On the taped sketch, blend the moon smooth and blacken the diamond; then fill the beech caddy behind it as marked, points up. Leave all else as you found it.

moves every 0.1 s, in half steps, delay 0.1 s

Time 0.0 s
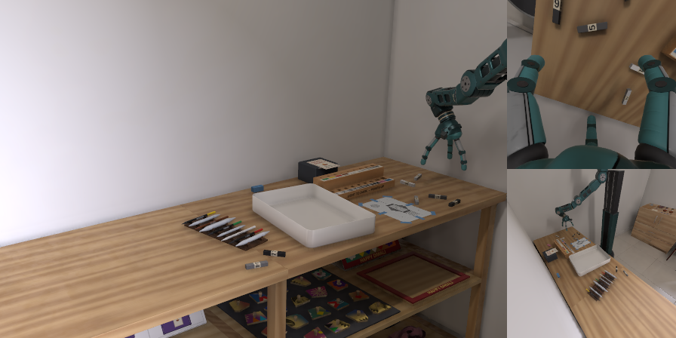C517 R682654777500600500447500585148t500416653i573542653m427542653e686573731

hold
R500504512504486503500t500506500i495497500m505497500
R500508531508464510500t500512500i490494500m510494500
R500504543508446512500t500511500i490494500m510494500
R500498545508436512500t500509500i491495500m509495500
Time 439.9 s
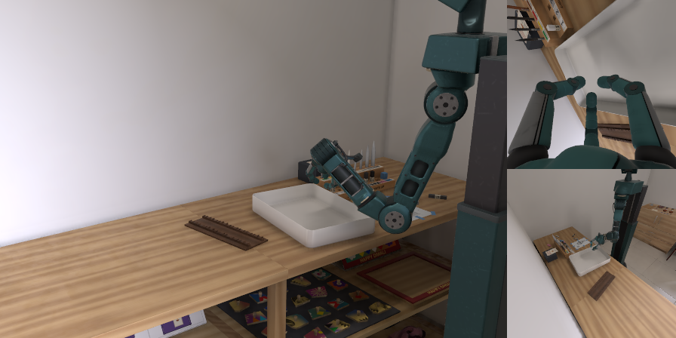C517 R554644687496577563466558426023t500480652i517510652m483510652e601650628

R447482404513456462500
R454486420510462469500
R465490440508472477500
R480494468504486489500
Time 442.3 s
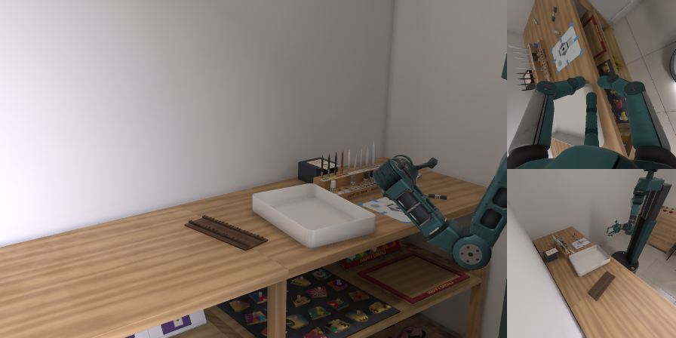C517 R616640642533572561465570437023t500480652i517510652m483510652e638649571

B446503441
B453503448
B461502457
R497502504 B469502467
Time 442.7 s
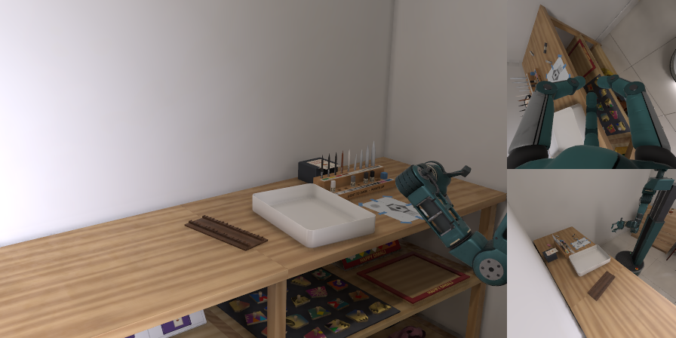C517 R633639626543572555455570444023t500480652i517510652m483510652e643649553

B478501478
B488501489
R499502504 B499501494
B511501487
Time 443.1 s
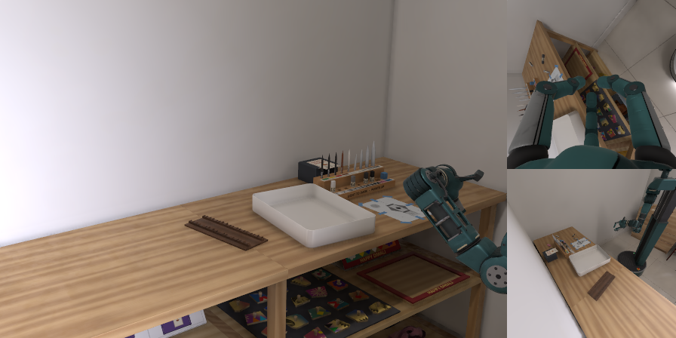C517 R636639621545572553453570446023t500480652i517510652m483510652e643649548

B522500472
B533499455
B543498442
R505502505 B552497435
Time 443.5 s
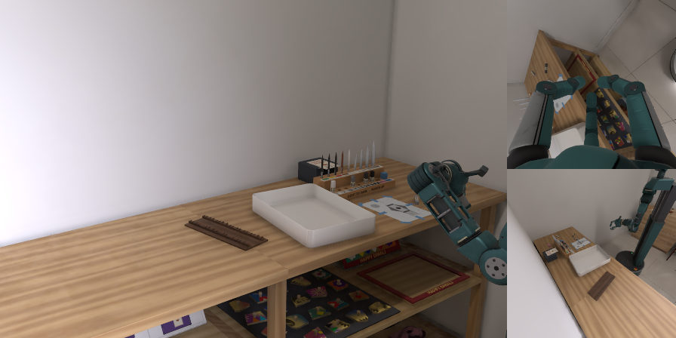C517 R650639637551572548448570451023t500480652i517510652m483510652e650649563

B558496428
B561496424
B563495423
B562495424
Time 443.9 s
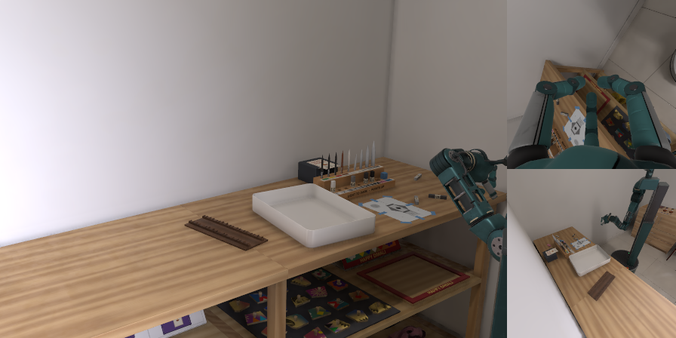C517 R684640662560572536438570463023t500480652i517510652m483510652e668649590

B559495429
B554496437
B546497446
B537498458
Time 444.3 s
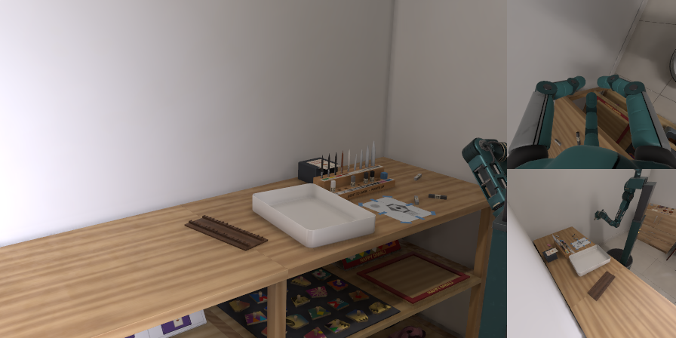C517 R719640678565572523432569476023t500480652i517510652m483510652e688649610

B526498471
R495496495 B513499485
R493496497 B506499499
B508499512
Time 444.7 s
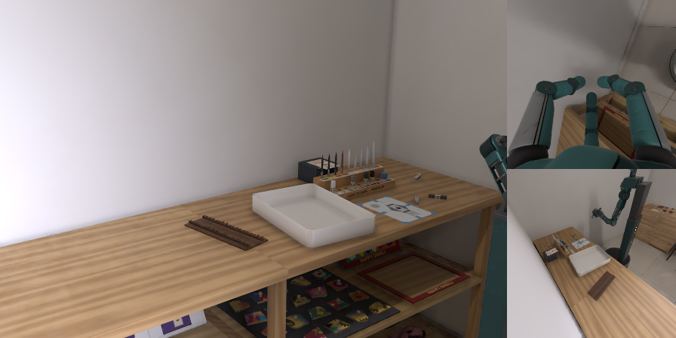C517 R730640681567572519431569480023t500480652i517510652m483510652e695649616

B517499524
B527500536
R505506507 B537501549
B545501558
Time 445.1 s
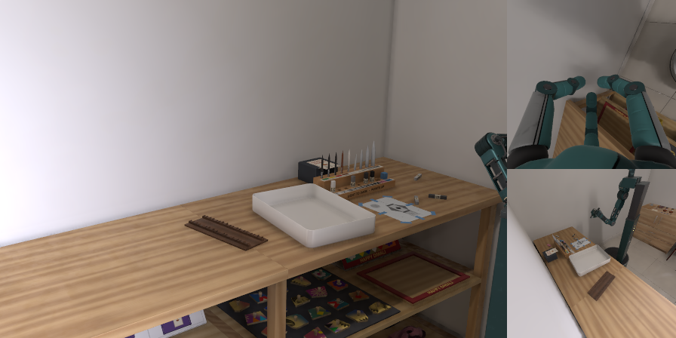C517 R726640693565572526433570474023t500480652i517510652m483510652e698649624

B550502565
B555503574
B559504579
B562504580
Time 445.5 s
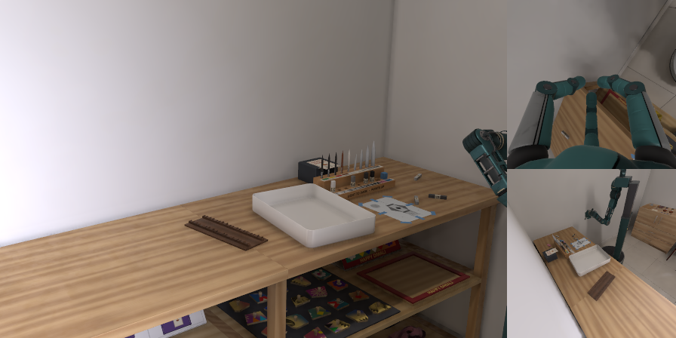C517 R715640716558572538440570461023t500480652i517510652m483510652e702649644

R499500504 B562505581
B561505581
B559505576
B556504570
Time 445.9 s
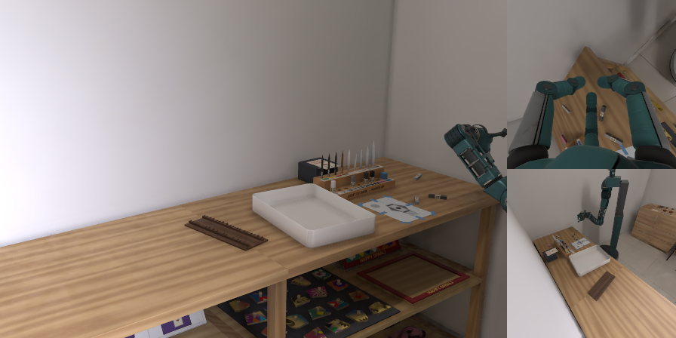C517 R696640741547572551451570447023t500480652i517510652m483510652e701649667

B551504563
B544503555
R500500498 B536503544
B527502533
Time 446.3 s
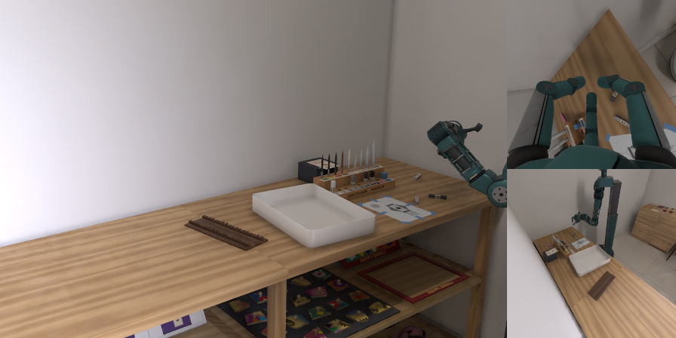C517 R679640756538572558461569440023t500480652i517510652m483510652e696649683

B518502520
R503498496 B509501508
hold
R503498496
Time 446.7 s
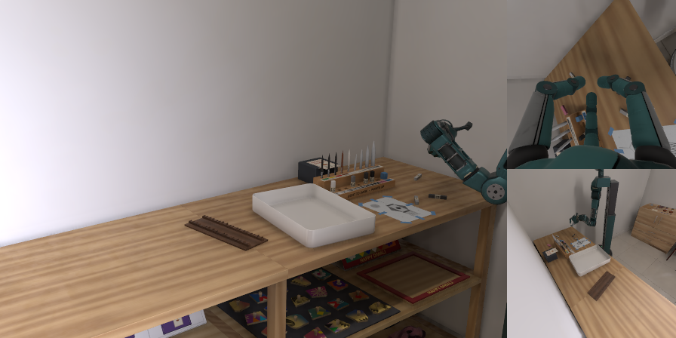C517 R676640759536572560463570438023t500480652i517510652m483510652e695649687

hold
hold
hold
hold
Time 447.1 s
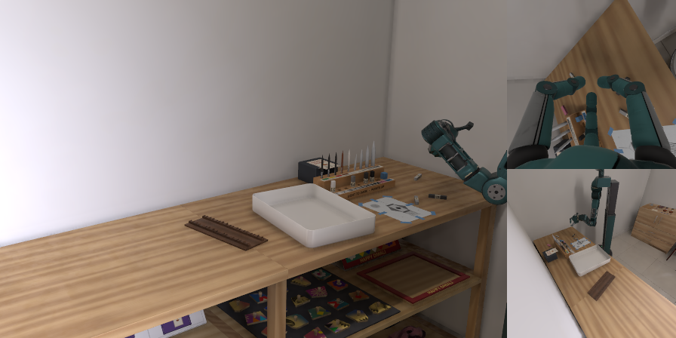C517 R676640758536572560463570438023t500480652i517510652m483510652e696649687

hold
R484516489500494500500
R463536479500488500500
R447554470500482500500
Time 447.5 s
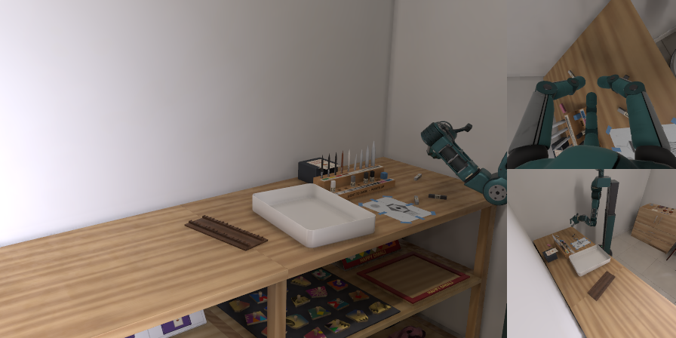C517 R672644756533572561466570437023t500480652i517510652m483510652e697650685

R438566464500478500500
R433570459498476500500
R433570459498474502500
R436566461500474502500
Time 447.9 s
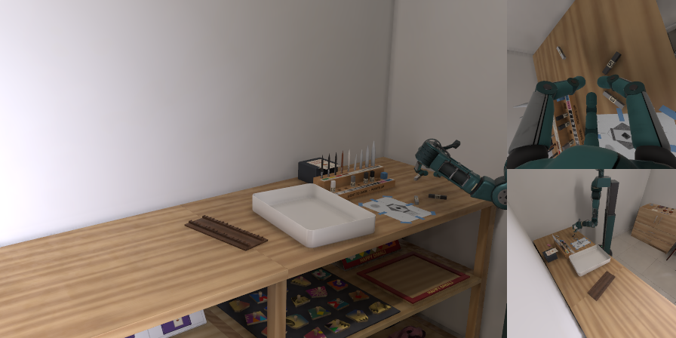C517 R657658748522572566478570432023t500480652i517510652m483510652e700651680

R445562467500478500500
R463556479500484502500
R484548489
R494538497
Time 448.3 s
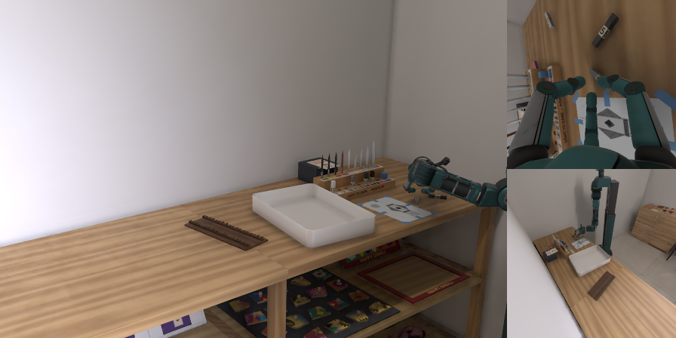C517 R648671743514571569486570430023t500480652i517510652m483510652e702652678

R500528500498498500500
R500516500
hold
R500500500
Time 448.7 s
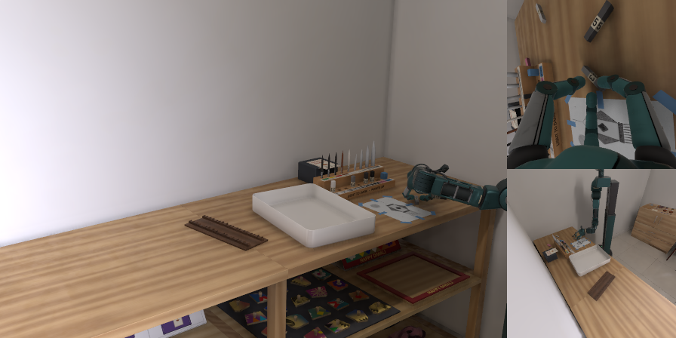C517 R648675743513572568486569429023t500480652i517510652m483510652e703652678

hold
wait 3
R502510500500502500500
R502518500
R502520500
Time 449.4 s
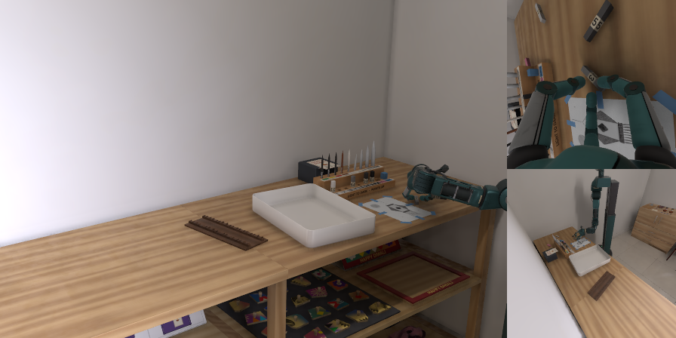C517 R648676743514572568486569429023t500480652i517510652m483510652e703652678

R502516500
R500508500
hold
R500500500
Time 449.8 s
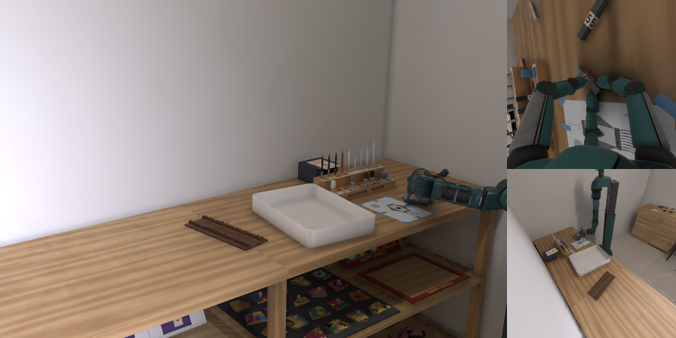C517 R648679743514572568486569429023t500480652i517510652m483510652e703652678

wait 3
R500502500t500505500i496498500m504498500
R500504500
R500504500t500505500m504498500
Rt500505500i496498500m504498500
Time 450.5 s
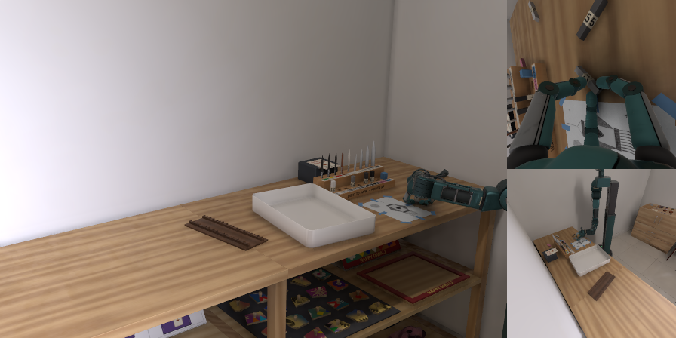C517 R648679743514572568486569429016t500484652i514508652m486508652e703652678

Rt500501500i499500500m501500500
Rt500503498i495497497m505497497
R500502500t500508495i488493493m512493493
Rt500513492i481489488m519489488
